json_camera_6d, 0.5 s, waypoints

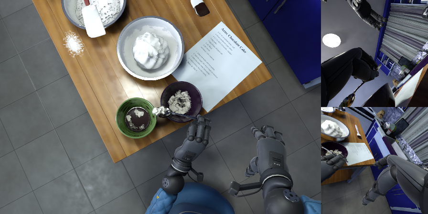R 251 120 736, 0 15 99, 29 -95 14, 96, tips 17 -13 122, 29 106 124, 6 107 125, -18 107 121. L 131 43 869, 22 -89 39, -30 32 90, 0, tips 17 -41 123, 24 -56 124, 6 -51 124, -14 -43 56. Camera 976, 0 -15 -99
{"right": {"position": [0.251, 0.120, 0.736], "rotation": [-0.958, -0.283, 0.046, 0.286, -0.947, 0.144], "gripper": 0.096, "thumb": [0.017, -0.013, 0.122], "index": [0.029, 0.106, 0.124], "middle": [0.006, 0.107, 0.125], "ring": [-0.018, 0.107, 0.121]}, "left": {"position": [0.131, 0.043, 0.869], "rotation": [0.928, 0.318, 0.194, -0.298, 0.320, 0.899], "gripper": 0.000, "thumb": [0.017, -0.041, 0.123], "index": [0.024, -0.056, 0.124], "middle": [0.006, -0.051, 0.124], "ring": [-0.014, -0.043, 0.056]}}

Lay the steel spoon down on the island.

{"right": {"position": [0.251, 0.120, 0.736], "rotation": [-0.958, -0.283, 0.045, 0.286, -0.947, 0.143], "gripper": 0.096, "thumb": [0.017, -0.013, 0.122], "index": [0.029, 0.106, 0.124], "middle": [0.006, 0.107, 0.125], "ring": [-0.018, 0.107, 0.121]}, "left": {"position": [0.063, 0.056, 0.853], "rotation": [0.994, 0.110, 0.019, -0.059, 0.381, 0.923], "gripper": 0.000, "thumb": [0.019, -0.066, 0.111], "index": [0.023, -0.043, 0.118], "middle": [0.006, -0.036, 0.115], "ring": [-0.013, -0.043, 0.056]}}
